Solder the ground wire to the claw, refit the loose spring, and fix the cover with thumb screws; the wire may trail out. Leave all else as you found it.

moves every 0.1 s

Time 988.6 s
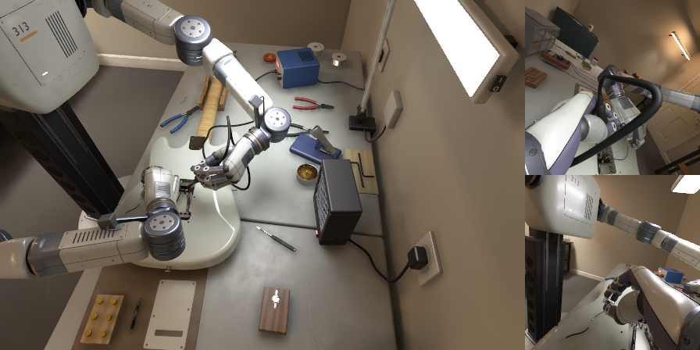C552 R428651359450572547509450586008t515533624i524557626m506557625r490543555l478542551e375622301 L462636360403524495496502600000t514451621i521450624m504451623r487441620l472453608e455603442

L501500499
hold
hold
hold
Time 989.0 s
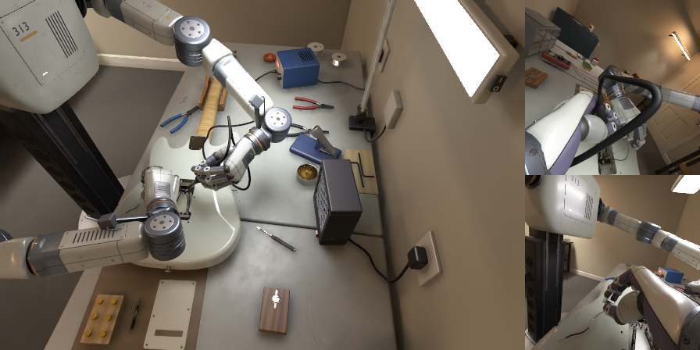C552 R428651359450572547509450586008t515533624i524557626m506557625r490543555l478542551e375622301 L462636360403524495495502600000t514451621i521450624m504451623r487441620l472453608e455603441

hold
L499501501
hold
L500502501
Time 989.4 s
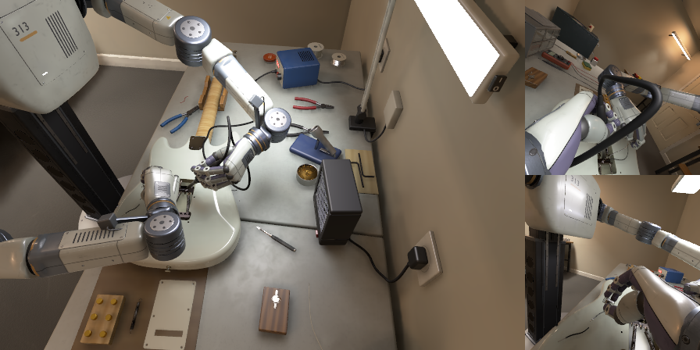C552 R428651359450572547509450586008t515533624i524557626m506557625r490543555l478542551e375622301 L462637360403524495496502600000t514451621i521450624m504451623r487441620l472453608e455603441

hold
hold
hold
hold
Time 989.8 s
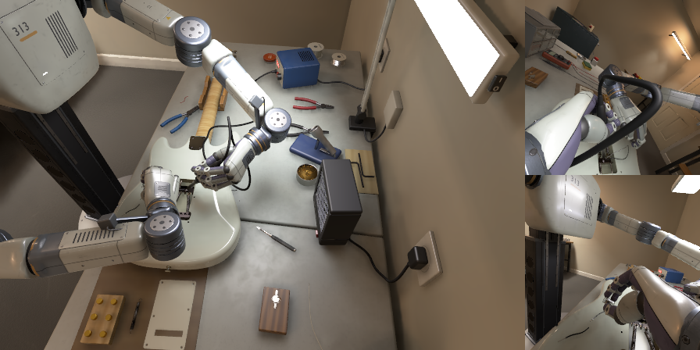C552 R428651359450572547509450586008t515533624i524557626m506557625r490543555l478542551e375622301 L462637360403524495496502600000t514451621i521450624m504451623r487441620l472453608e455603441

hold
hold
hold
L500501500
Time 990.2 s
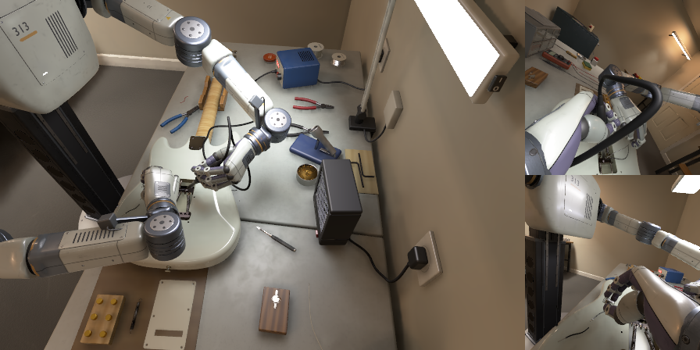C552 R428651359450572547509450586008t515533624i524557626m506557625r490543555l478542551e375622301 L462637360403524495496502600000t514451621i521450624m504451623r487441620l472453608e455603441

R501501499
hold
R501502499
R501501499
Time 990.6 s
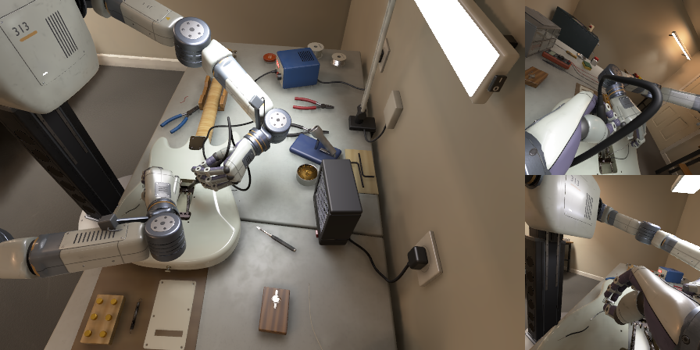C552 R429651359450572547509450586008t515533624i524557626m506557625r490543555l478542551e375622301 L462637360403524495496502600000t514451621i521450624m504451623r487441620l472453608e455603441

R501502499 L500501500
R501501500
R501501501
R501501501
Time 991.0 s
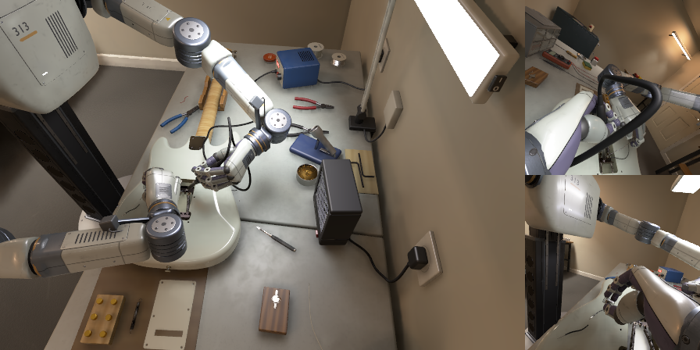C552 R429652358450572547509450586008t515533624i524557626m506557625r490543555l478542551e376622302 L462637360403524495496502600000t514451621i521450624m504451623r487441620l472453608e454604440

R501501501
hold
R500500501
hold
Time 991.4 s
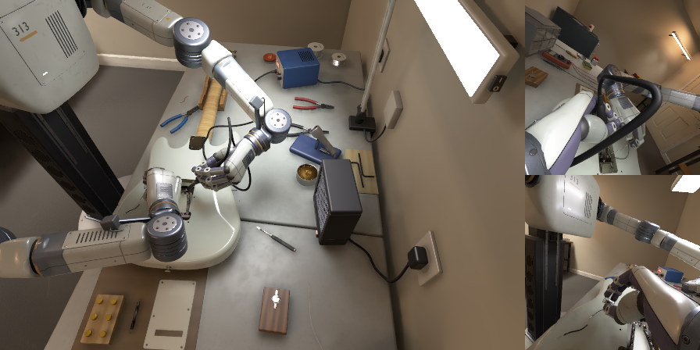C552 R429652359450572547509450586008t515533624i524557626m506557625r490543555l478542551e376622302 L462637360403524495496502600000t514451621i521450624m504451623r487441620l472453608e454604440

hold
hold
hold
hold
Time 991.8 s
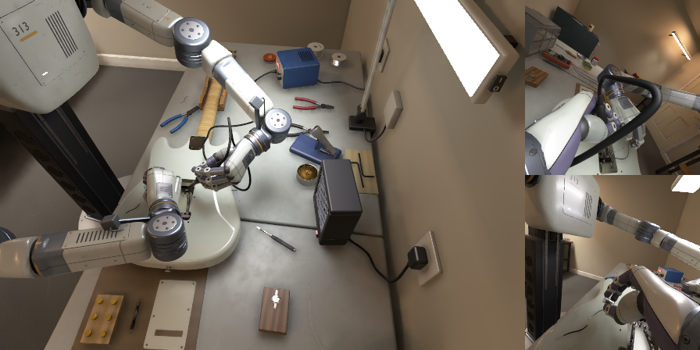C552 R429652359450572547509450586009t515533624i524557626m506557625r490543555l478542551e376622302 L462637360403524495496502600000t514451621i521450624m504451623r487441620l472453608e454604440

hold
hold
hold
hold
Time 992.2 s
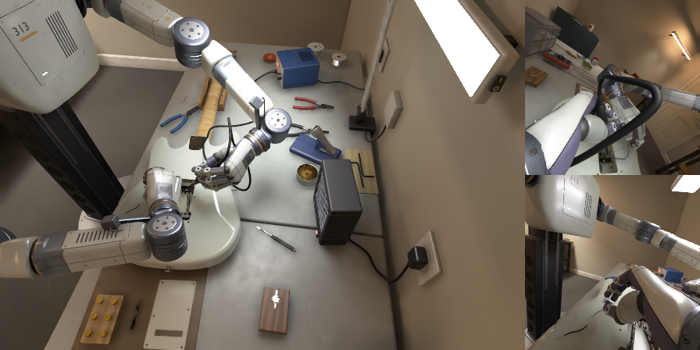C552 R429652359450572547509450586009t515533624i524557626m506557625r490543555l478542551e376622302 L462637360403524495496502600000t514451621i521450624m504451623r487441620l472453608e454604440

hold
hold
hold
hold
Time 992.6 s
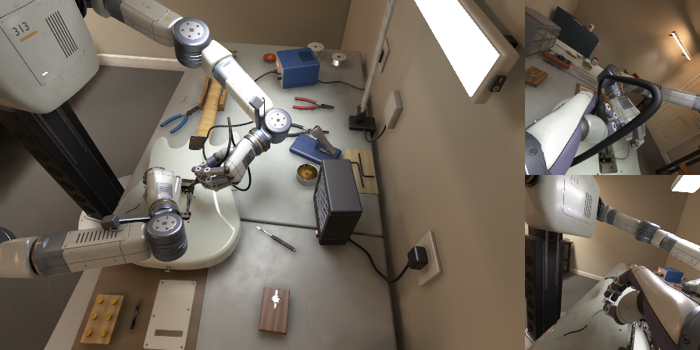C552 R429652359450572547509450586009t515533624i524557626m506557625r490543555l478542551e376622302 L462637360403524495496502600000t514451621i521450624m504451623r487441620l472453608e454604440

hold
hold
hold
hold
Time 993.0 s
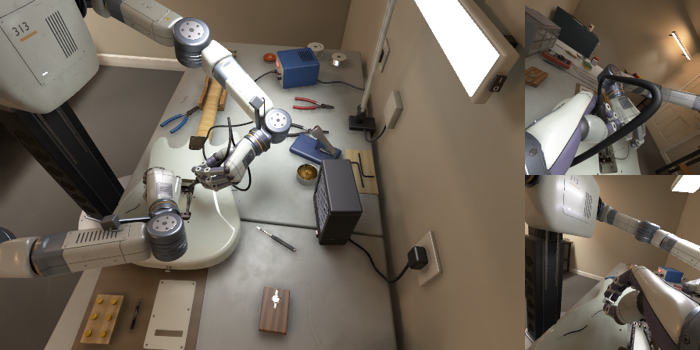C552 R429652359450572547509450586009t515533624i524557626m506557625r490543555l478542551e376622302 L462637360403524495496502600000t514451621i521450624m504451623r487441620l472453608e454604440

hold
hold
hold
hold
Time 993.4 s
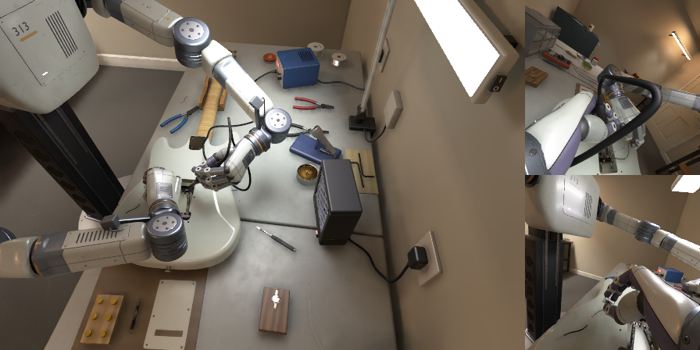C552 R429652359450572547509450586009t515533624i524557626m506557625r490543555l478542551e376622302 L462637360403524495496502600000t514451621i521450624m504451623r487441620l472453608e454604440

hold
hold
hold
hold
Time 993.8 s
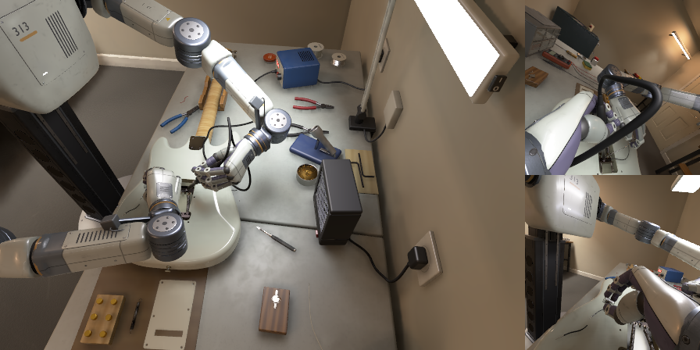C552 R429652359450572547509450586009t515533624i524557626m506557625r490543555l478542551e376622302 L462637360403524495496502600000t514451621i521450624m504451623r487441620l472453608e454604440

hold
R500501500 L499501500
R500501501
R500502501 L500501501
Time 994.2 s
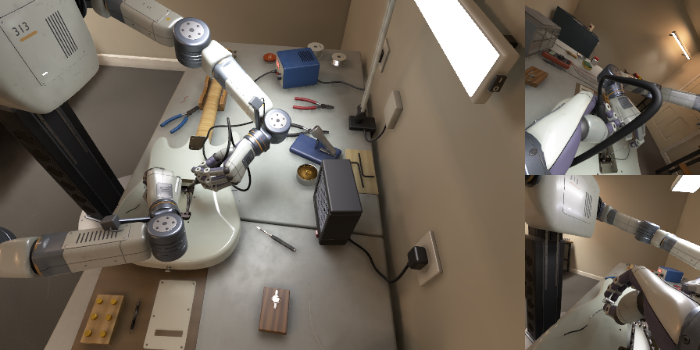C552 R429652359450572547509450586009t515533624i524557626m506557625r490543555l478542551e376622302 L462638360403524495496502600000t514451621i521450624m504451623r487441620l472453608e454604441

hold
hold
hold
hold
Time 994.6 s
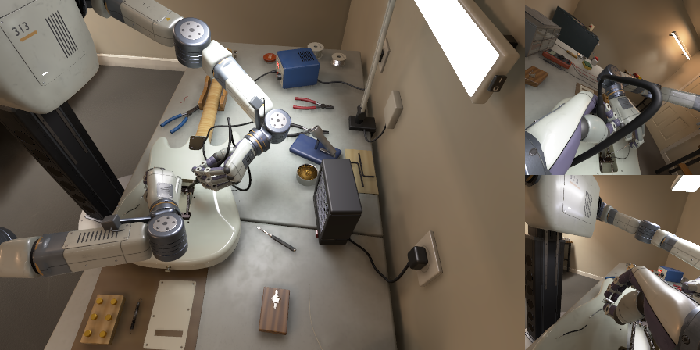C552 R429653359450572547509450586009t515533624i524557626m506557625r490543555l478542551e376622302 L462638360403524495496502600000t514451621i521450624m504451623r487441620l472453608e454604441

hold
R500499499
R499499498
R499498498
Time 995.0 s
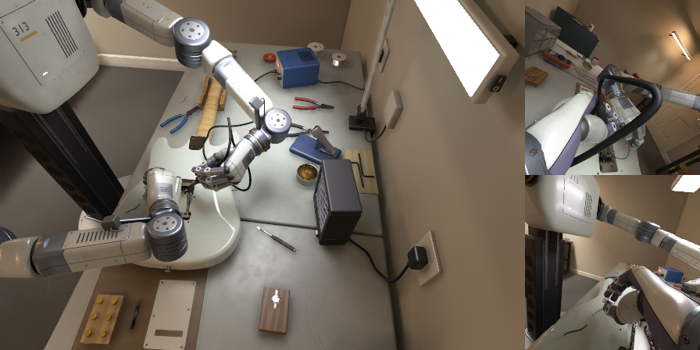C552 R429652359450572547509450586009t515533624i524557626m506557625r490543555l478542551e376622302 L462638360403524495496502600000t514451621i521450624m504451623r487441620l472453608e454604441

R499497499e500496497 L500499500
R498496499 L500497500
R497494498 L500496500
R495493498 L501495500
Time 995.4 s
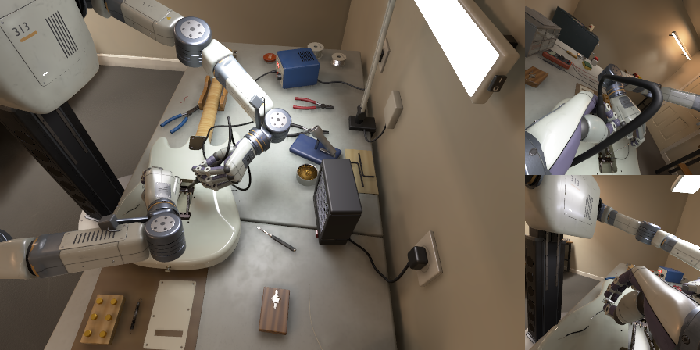C552 R428651358450572547509450586009t515533624i524557626m506557625r490543555l478542551e375621301 L462637360403524495496502600000t514451621i521450624m504451623r487441620l472453608e455603441

R494491497 L501494500
R492491496 L501493500
R492491495 L501494500
R491492495 L501495500
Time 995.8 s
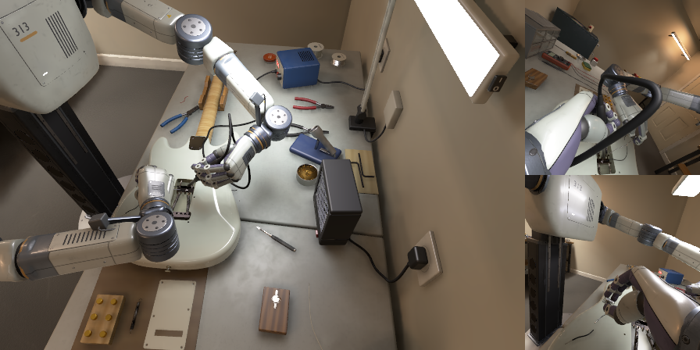C552 R426648357450573547509450586009t515533624i524557626m506557625r490543555l478542551e372620299 L463635360403524495496502600000t514451621i521450624m504451623r487441620l472453608e456602442

R493494496 L501496500
R495495497 L501496500
R497497498
L500499500
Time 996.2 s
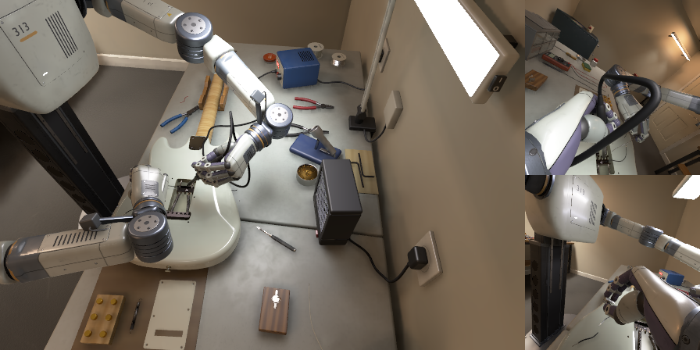C552 R424646356450572547509450586009t515533624i524557626m506557625r490543555l478542551e370618297 L463633360403524495496502600000t514451621i521450624m504451623r487441620l472453608e456601442

hold
hold
hold
hold
